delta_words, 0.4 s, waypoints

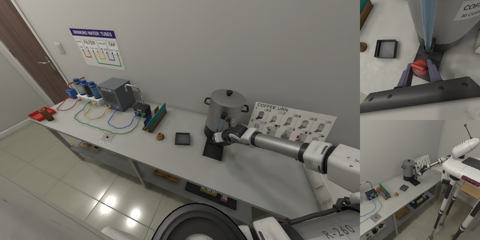R 222 558 453, -10 81 57, 98 -1 19, 36. Base. Camera 715, 0 68 74, 100 0 0

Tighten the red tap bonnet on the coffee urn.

R left 2 near 1 cw 33 close 11 B500500500
